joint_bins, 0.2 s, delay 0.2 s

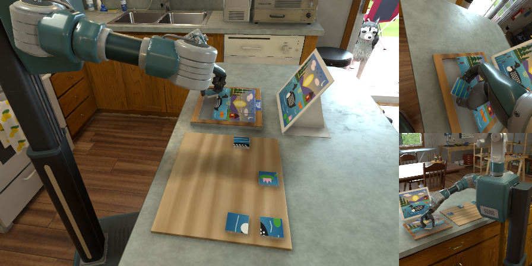R joints 77 19 -96 100 48 -69 67, 508 94 987, -12 -5 -99, 91 38 -13, 46, tips 15 14 124, 24 74 125, 6 74 125, -10 42 57, -22 42 52. Torso joints 823. Base. Camera 286 -835 1472, 15 80 -58, 98 -20 -2

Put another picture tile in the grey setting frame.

125 103 132 102 128 103 164 82 128 128 128 128 128 128 128 128 128 128 128 128 128 128 128 127 128 128 128
